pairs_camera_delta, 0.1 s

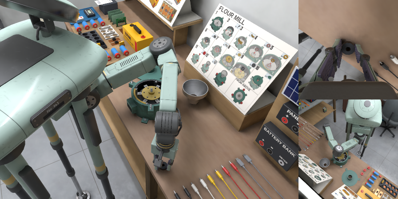R 53 243 915, 0 70 71, 94 25 -24, 30. Base. Camera 1651, 0 -70 -71

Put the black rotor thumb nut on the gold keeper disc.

position x=+0 y=-18 z=-12 rotation rx=+0.0 ry=-0.7 rz=-0.7 grip=-29
